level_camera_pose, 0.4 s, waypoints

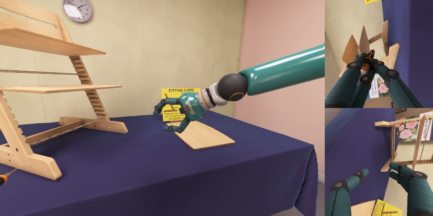R 2 134 448, -77 49 40, -44 -87 22, 46, tips 0 -32 145, 12 31 147, -12 32 146. L -284 194 142, -24 2 97, -17 98 -6, 0, tips 0 -10 148, 12 -37 158, -12 -13 156. Base. Head -46 12. Camera 356, 0 20 98, 100 0 0
R501534362423549540456413522046t500500500i500500500m500500500 L429548286476502597483598494000t500500500i500500500m500500500 B500500500 E500500

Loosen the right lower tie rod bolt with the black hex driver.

R500534362423549540456413522046 Lt500465470i500562482m500504499 B532566449 E501500
